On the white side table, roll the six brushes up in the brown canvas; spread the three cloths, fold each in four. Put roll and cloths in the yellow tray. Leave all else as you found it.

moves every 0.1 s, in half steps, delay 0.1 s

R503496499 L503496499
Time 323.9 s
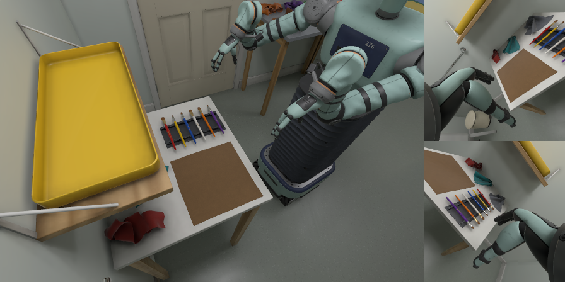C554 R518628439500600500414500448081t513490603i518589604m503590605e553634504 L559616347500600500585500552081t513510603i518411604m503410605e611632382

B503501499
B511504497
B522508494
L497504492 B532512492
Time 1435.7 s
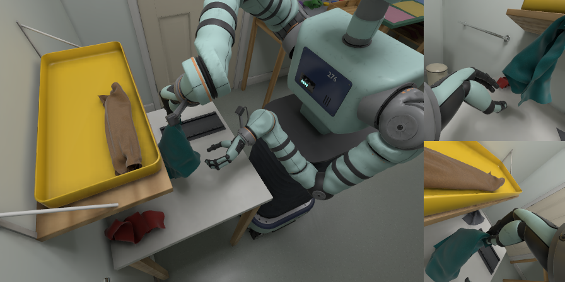C554 R480598339496600504433495574000t510531606i518542605m503545606e517541391 L503642339411545507507500600032t513483604i518439605m504438605e596659322

L480496508500502504500
L480498508500500504500
L479500507500500504500
L479498507501502503500e479492494
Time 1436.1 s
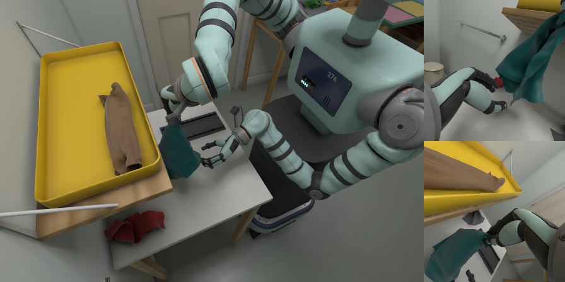C554 R480598339496600504433495574000t510531606i518542605m503545606e517541391 L498642340410542507508500600032t513483604i518439605m504438605e592658322

L479498505e479492494
L479500503
L477500502
L475502501
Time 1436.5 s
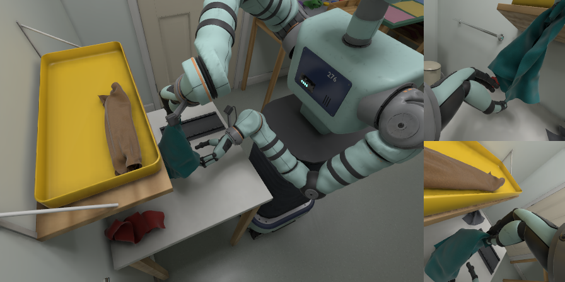C554 R480598339496600504433495574000t510531606i518542605m503545606e517541391 L492642341409541508508500600032t513483604i518439605m504438605e588656322

L476504499
L476504499
L479502498
L483502498
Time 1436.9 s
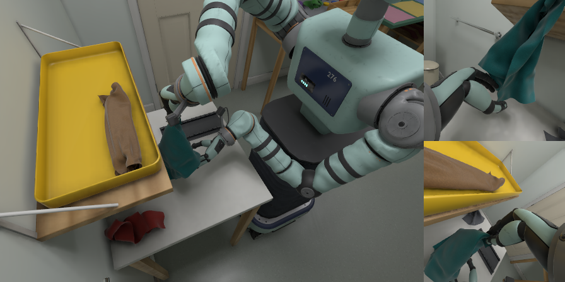C554 R480598339496600504433495574000t510531606i518542605m503545606e517541391 L486644341409541508509500600032t513483604i518439605m504438605e584655322

L489502499
L496500500
hold
L502496501
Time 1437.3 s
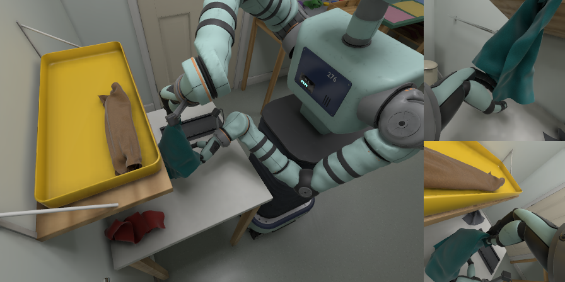C554 R480598339496600504433495574000t510531606i518542605m503545606e517541391 L483645340409541508509500600032t513483604i518439605m504438605e582654322

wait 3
Lt500495500i500505500m500505500
hold
Li500505500m500505500
Lt500496500i500506500m500505500
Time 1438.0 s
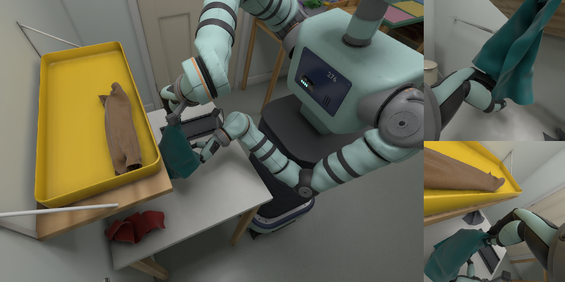C554 R480598339496600504433495574000t510531606i518542605m503545606e517541391 L483645340409541508509500600024t513479604i518443605m504442605e582654322

Lt500497500i500505500m500505500
Lt500497500i500506500m500505500
Lt500497500i500506500m500505500
Lt500496500i500506500m500505500
